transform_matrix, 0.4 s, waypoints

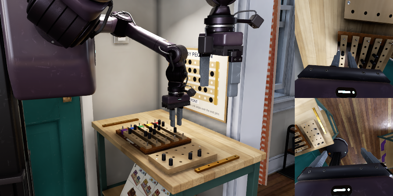R 399 -193 1131, 0 0 -100, 0 -100 0, 110. L 483 243 888, 0 -1 -100, -97 -25 0, 23. Base. Camera 69 -727 1252, 28 93 -24, 96 -29 -1
right matrix: 1.000 0.000 -0.001 0.399 0.000 -1.000 0.000 -0.193 -0.001 0.000 -1.000 1.131; gripper: 0.110
left matrix: 0.247 -0.969 0.003 0.483 -0.969 -0.247 -0.008 0.243 0.008 -0.001 -1.000 0.888; gripper: 0.023
base: 0.000 0.000 0.000

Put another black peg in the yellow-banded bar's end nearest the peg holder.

right matrix: 1.000 0.000 -0.001 0.400 0.000 -1.000 0.000 -0.194 -0.001 0.000 -1.000 1.131
left matrix: 0.247 -0.969 0.000 0.481 -0.969 -0.247 -0.006 0.101 0.006 0.001 -1.000 0.893
